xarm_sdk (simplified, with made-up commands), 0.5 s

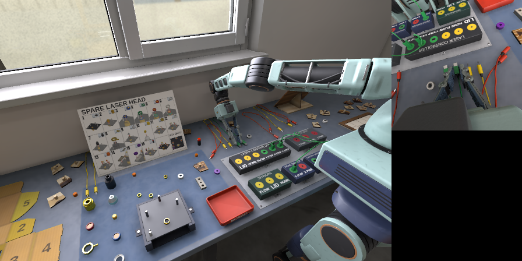R 476 138 21, -69 0 -73, 1 100 -1, 17. Base. Camera -118 592 587, 76 -32 -57, -41 -91 -4
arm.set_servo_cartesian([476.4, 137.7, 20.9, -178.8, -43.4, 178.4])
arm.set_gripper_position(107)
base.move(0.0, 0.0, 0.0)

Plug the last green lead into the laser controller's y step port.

arm.set_servo_cartesian([476.4, 137.7, 20.0, -178.8, -43.4, 178.4])
arm.set_gripper_position(0)
base.move(0.1, -0.1, 0.0)
